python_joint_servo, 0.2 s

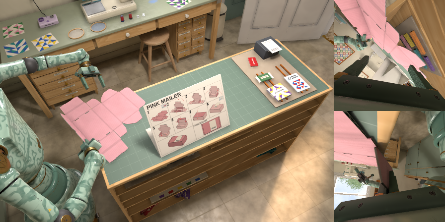R joints 35 46 -63 107 119 -50 98, 351 -49 47, -8 88 -46, -90 -26 -34, 3. L joints 44 43 -39 59 153 -100 150, 511 265 80, 2 -92 -40, 79 26 -56, 110. Torso joints 348. Base. Camera 466 -852 1220, 24 54 -81, 89 -45 -4
right.servo_j([0.615, 0.803, -1.101, 1.860, 2.071, -0.878, 1.707])
right.gripper.move(0.003)
left.servo_j([0.773, 0.754, -0.680, 1.025, 2.670, -1.737, 2.615])
left.gripper.move(0.110)
torso.move(0.348)
base.move(0.000, 0.000, 0.000)

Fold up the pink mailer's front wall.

right.servo_j([0.747, 0.766, -1.176, 1.772, 2.158, -0.978, 1.991])
right.gripper.move(0.000)
